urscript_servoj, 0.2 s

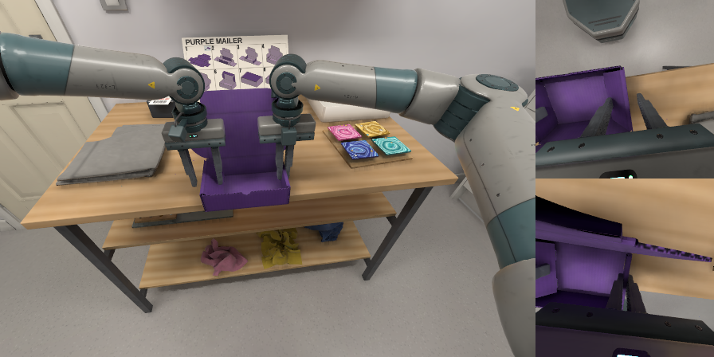R joints 95 31 -88 101 -85 94 -109, 602 -130 44, 0 0 -100, -3 -100 0, 9. L joints 112 22 -112 98 -72 74 -113, 607 77 46, 1 -1 -100, 3 100 -1, 57. Torso joints 530. Base. Camera 138 -13 461, 73 -11 -68, -16 -99 0
servoj([1.6612, 0.5444, -1.5380, 1.7588, -1.4801, 1.6337, -1.8960]) # right
rq_move(238) # right
servoj([1.9527, 0.3877, -1.9592, 1.7028, -1.2486, 1.2928, -1.9669]) # left
rq_move(142) # left
set_torso([0.530])
set_base([0.000, 0.000, 0.0000])

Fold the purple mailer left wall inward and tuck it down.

servoj([1.6605, 0.5455, -1.5388, 1.7643, -1.4856, 1.6308, -1.8965]) # right
rq_move(255) # right
servoj([1.9509, 0.3874, -1.9625, 1.7034, -1.2507, 1.2931, -1.9669]) # left
rq_move(143) # left
set_base([0.000, 0.000, 0.0002])
